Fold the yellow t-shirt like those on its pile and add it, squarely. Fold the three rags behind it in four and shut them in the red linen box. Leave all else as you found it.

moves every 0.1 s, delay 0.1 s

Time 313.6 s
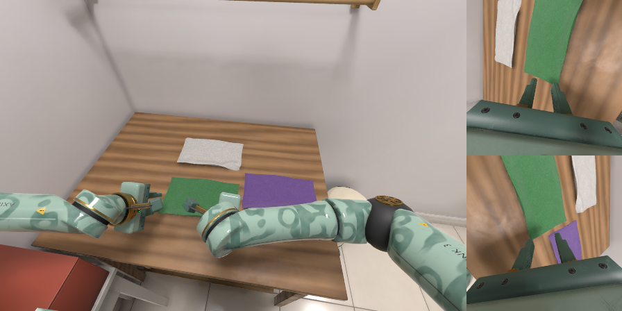C549 R498631314503585552523449583042e568586286 L445629322519581555488558419030e371552273 E506549

R518490510492516502500 L503480513
R518492510492516502500 L503481512502501499500
R519494510492517502500 L503482512503501499500
R518495509493516502500 L502482512503501498500
R517496509493516502500 L502482512503500498500
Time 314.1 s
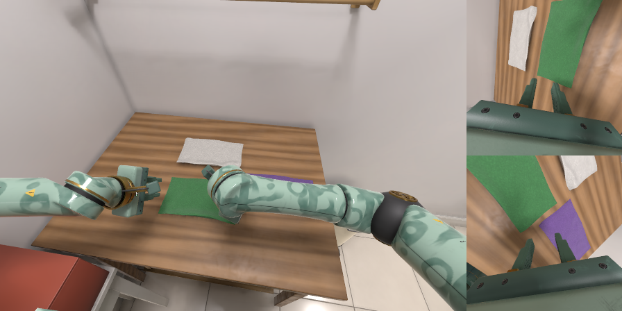C549 R507627320513592537549462578042e571583287 L446619328522578559488562422030e370549273 E506549

R517497509493516503500 L502483512503500499500
R518499509494517503500 L502484512503501499500
R518500509495517504500 L502484512504501499500
R516500509496517504500 L502484512505501498500
R516501510497517505500 L502484512505501498500
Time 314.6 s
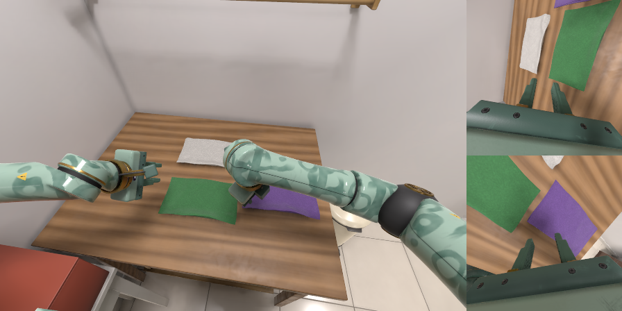C549 R516626325516596522573474564042e576580288 L447611335525574563489567426030e370547273 E506549

R516502509498517505500 L502484512505501499500
R517503509498517505500 L502485512506500499500
R517503509498517504500 L502485512506500499500e500495502
R516504509497517505500 L501485512505501498500
R516505509497517505500 L502485512505501498500
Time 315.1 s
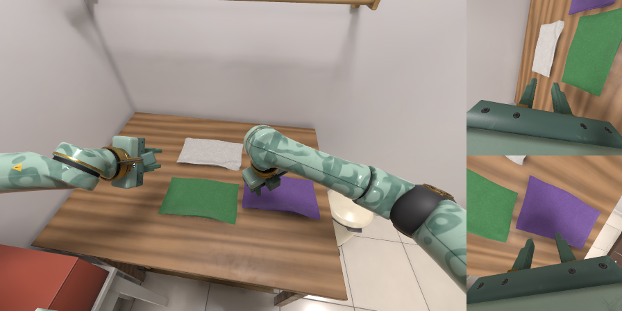C549 R525627330513598513591483539042e581580287 L448603341527567569490574433030e370545273 E506549

R516506509498517505500 L502486511505500499500
R517507508498517504500 L502486511506500499500
R516508508497517505500 L502486512506501499500
R515509508497517505500 L501487512505501498500
R516510508498517505500 L501487512505501498500
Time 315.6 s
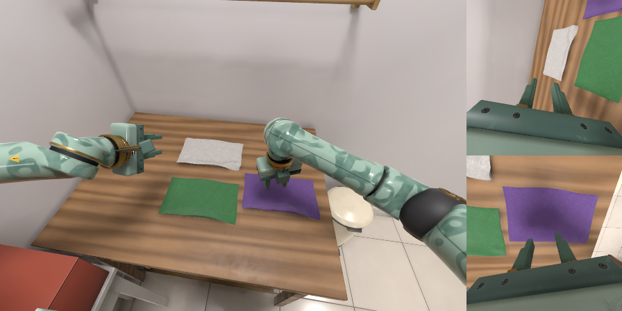C549 R533631334506600504599494510042e585580285 L449596348530559575491580440030e370544274 E506549

R516511508498517504500 L501488511506501499500
R514510508498515504500 L502489510505501499500
R509506504499510503500 L501493506503500499500
R503502501
hold
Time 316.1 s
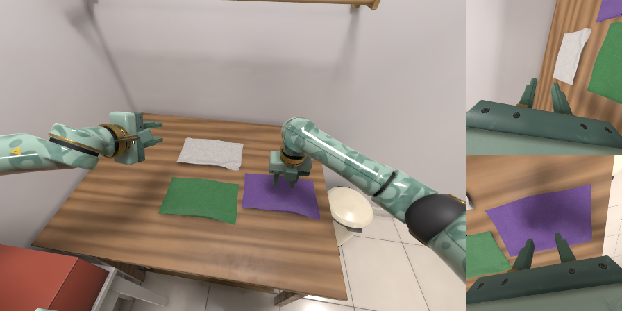C549 R540636338500600500599500485042e587581283 L449591352532553579492584446030e371544274 E506549

hold
L511502502
L522503504501500500500
L528504506502500500500
L528504505
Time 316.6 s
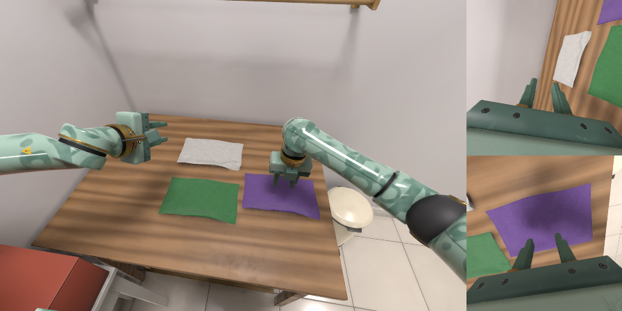C549 R540636338500600500599500485042e587581283 L455592353532552579492585447030e375546281 E506549

L527504505501500500500e519505524
L527505505501500500500e521504524
L528504505502500500500
L527504505
L527504505502500499500
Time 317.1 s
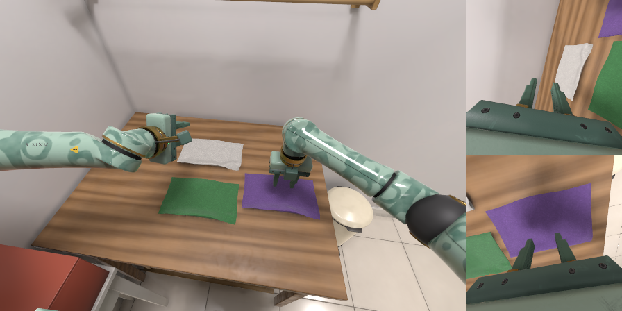C549 R540636338500600500599500486042e587581283 L468594356531550580493586449030e384549291 E506549

L525504505
L516503502
L506500500
hold
hold
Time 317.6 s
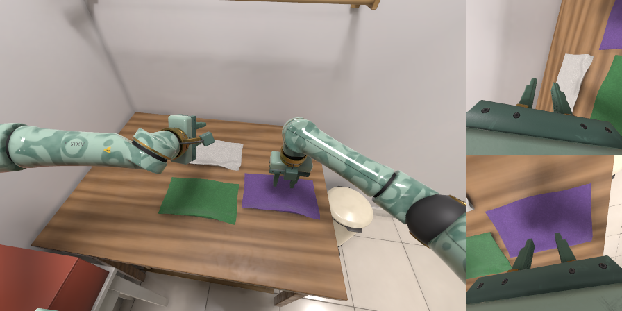C549 R540636338500600500599500486042e587581283 L478596358532549581493587451030e392553297 E506549

hold
hold
hold
R500506500e496506498
R500512501
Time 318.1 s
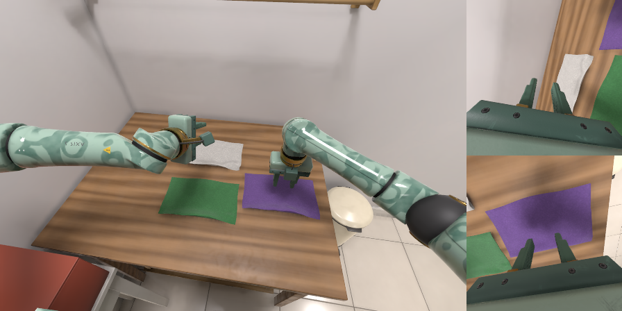C549 R540636338500600500599500486042e587581283 L478596358532549581493587451030e392553297 E506549

R500516501
R499515501
R499516501
R500515501
R500516500
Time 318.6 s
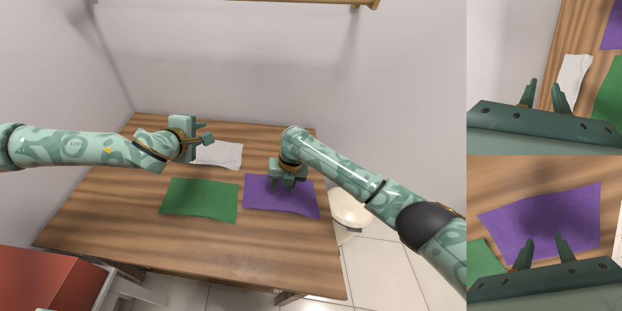C549 R539645339500600500599500486042e583586282 L478596358532549581493587451030e392552297 E506549

R500516499500500500500
R500515499
R500514500
R500509500
hold
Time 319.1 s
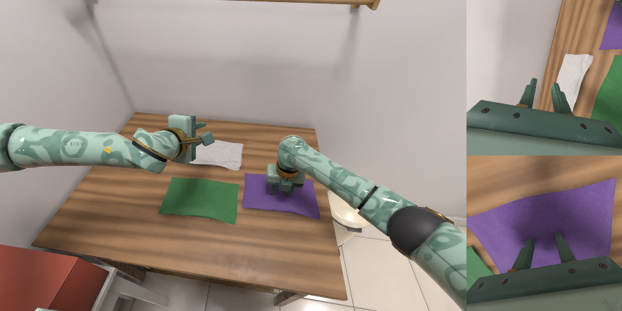C549 R539652339500600500599500486042e581588281 L478596358532549581493587451030e392552297 E506549

hold
R500502499500500500497
hold
R501501499500500499497
hold
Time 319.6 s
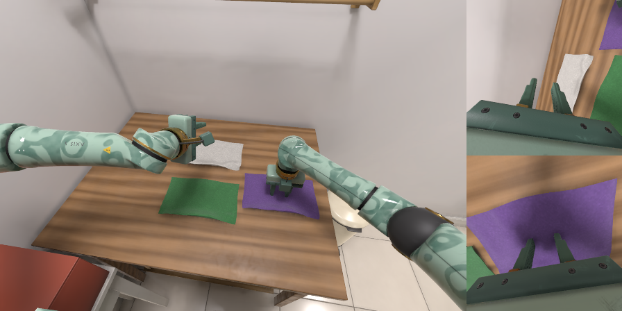C549 R539652339500600500599500486037e581588281 L478596358532549581493587451030e392553297 E506549

R501501499500500500497
hold
R501501499499500500497
hold
R500501499500500499497
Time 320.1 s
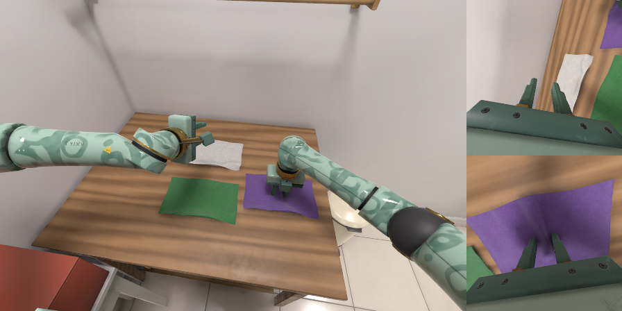C549 R539652339499600500599501486032e581588281 L478596358532549581493587451030e392553297 E506549

hold
R501502499500500500497
hold
R501501499500500500497
hold
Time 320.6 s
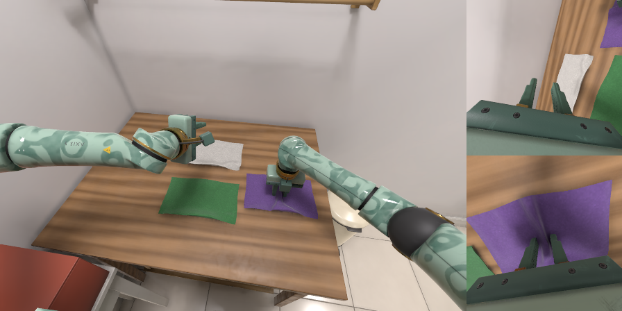C549 R539652339499600500599501486023e581588281 L478596358532549581493587451030e392553297 E506549

R501501500500500499497
hold
R501501499499500500497
hold
R500501499500500500497
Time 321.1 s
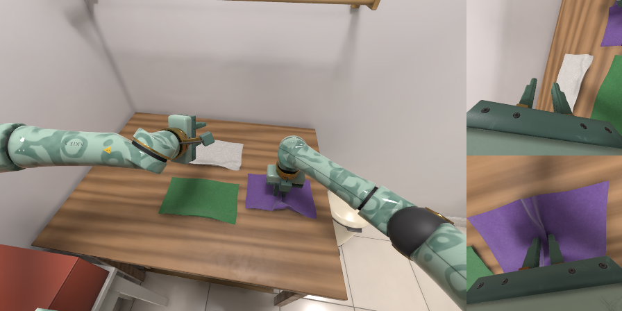C549 R539652339499600500599500486018e581588281 L478596358532549581493587451030e392552297 E506549

hold
R501502499500500499497
hold
R501502499500500500497
hold
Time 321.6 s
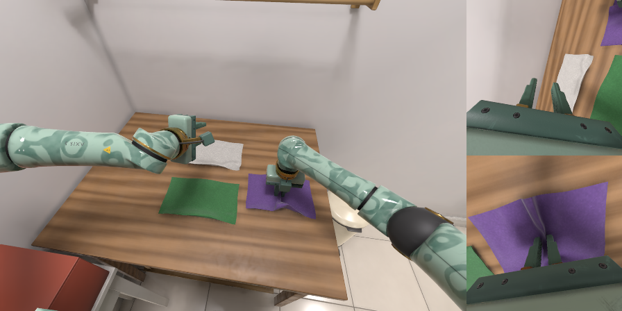C549 R539652339500600500599500486011e581588281 L478596358532549581493587451030e392553297 E506549

hold
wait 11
R501501500499500499496
R501500500
R501501499500500500497
R501501499500500500500
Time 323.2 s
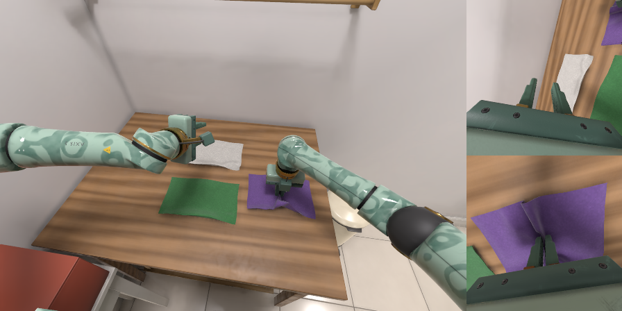C549 R539652339500600500599500486004e581588281 L478596358532549581493587451030e392553297 E506549

hold
hold
R500492499500500500497
R500483499
R501478500
